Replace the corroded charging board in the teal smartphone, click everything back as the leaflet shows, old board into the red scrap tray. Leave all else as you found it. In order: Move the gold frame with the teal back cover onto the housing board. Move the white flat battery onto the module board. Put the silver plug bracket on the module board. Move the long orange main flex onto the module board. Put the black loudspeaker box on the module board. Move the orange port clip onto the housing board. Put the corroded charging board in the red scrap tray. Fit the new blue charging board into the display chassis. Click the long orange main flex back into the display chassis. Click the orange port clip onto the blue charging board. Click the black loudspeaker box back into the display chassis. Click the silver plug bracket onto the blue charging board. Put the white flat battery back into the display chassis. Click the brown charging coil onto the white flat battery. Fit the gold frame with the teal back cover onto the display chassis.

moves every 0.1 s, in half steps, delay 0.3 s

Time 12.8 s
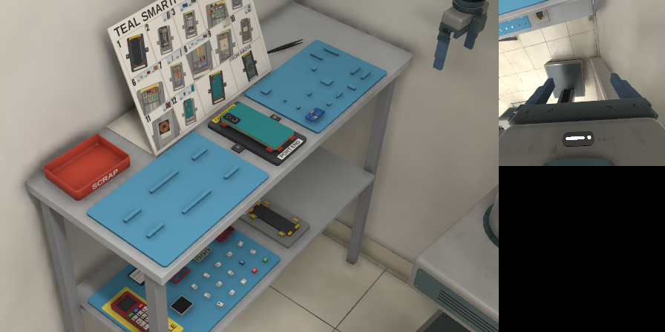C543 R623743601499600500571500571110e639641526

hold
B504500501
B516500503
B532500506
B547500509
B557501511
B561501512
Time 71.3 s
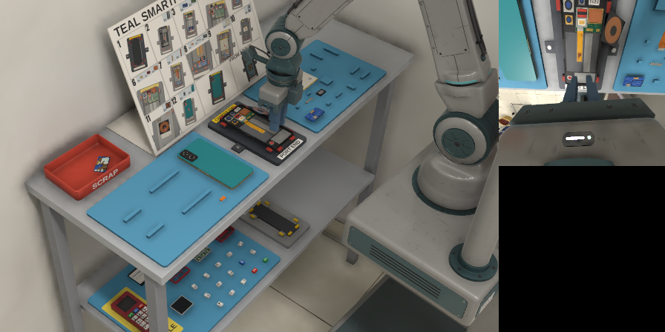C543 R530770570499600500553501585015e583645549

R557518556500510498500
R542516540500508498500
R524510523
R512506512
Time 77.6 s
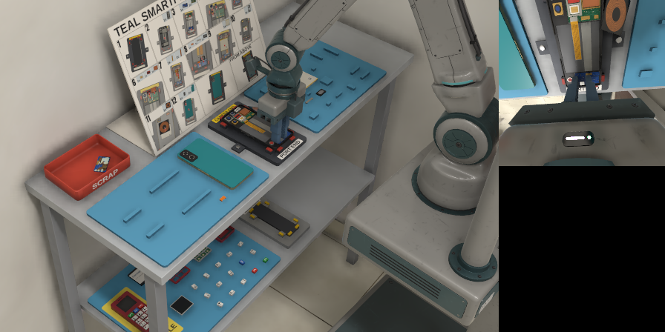C543 R527776564500600499562501578012e577647549

R500486500
R501482506
R504486514
R509492531500500500503
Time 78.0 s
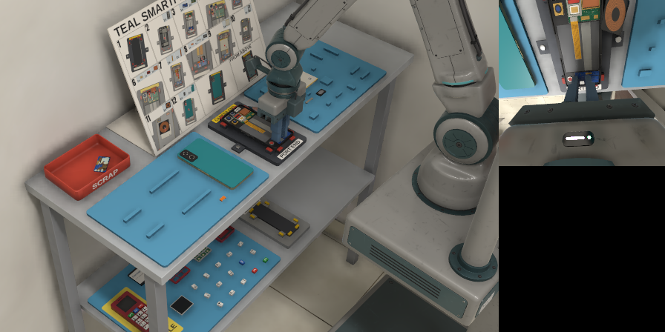C543 R527774564500600499562501578012e578647548

R511492551
R517492574
R521494592
R523496602500500500504
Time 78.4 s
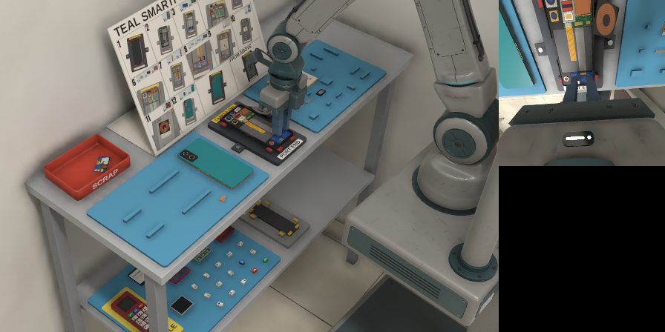C543 R528772570500600499562501579015e580646550

R523500606
R523506604
R523516600
R518522584
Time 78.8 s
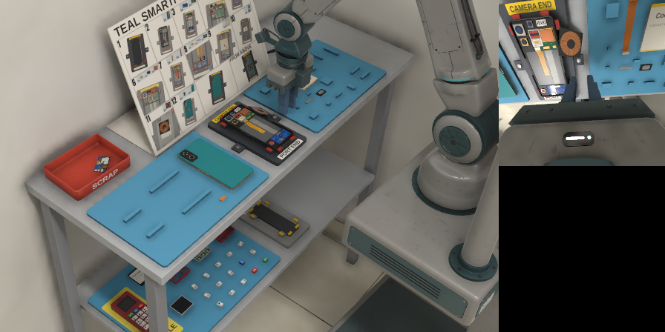C543 R533771589500600499562501579019e582648558

R515526562
R510522539
R505516520502498500500
R501508506
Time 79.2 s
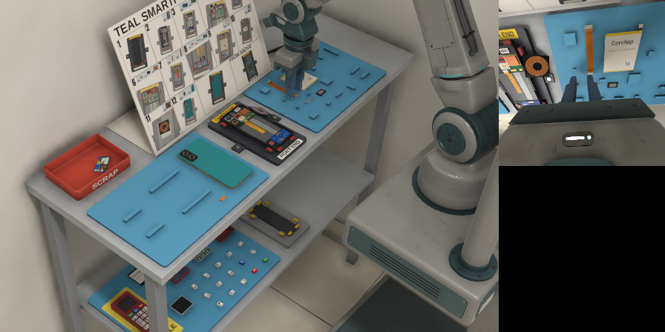C543 R537775606500600499562501579019e582652568

R500504500
hold
hold
hold
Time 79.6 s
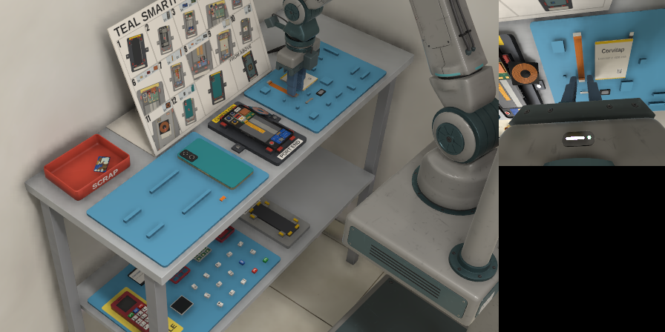C543 R537778609500600500561500579019e581654570

hold
hold
R500506500
R500514500
R500514500
R500510500
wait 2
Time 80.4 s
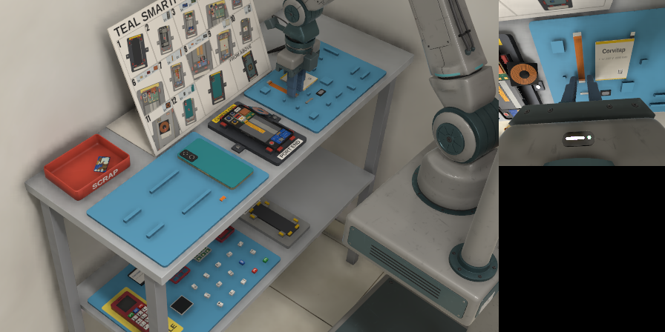C543 R537780609500600500561500579019e580655571

hold
R500500500500500500490
hold
hold
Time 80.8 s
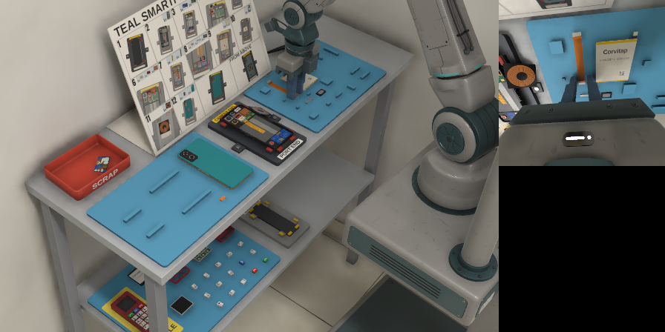C543 R537780609500600500561500579019e580655571

hold
R500498500
R500496500500500500496
R500490500
R500484500
R497480496
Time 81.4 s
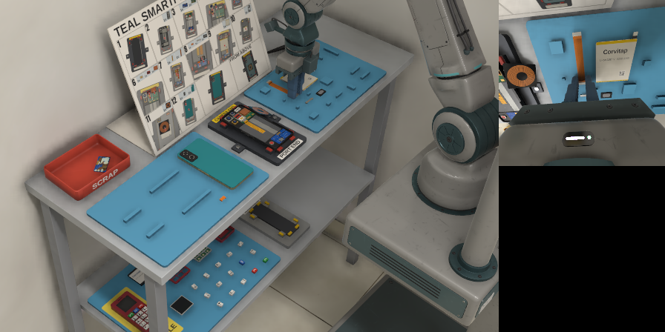C543 R537780609500600500561500579013e580655571

R497480492
R493480479
R490478461
R483476438
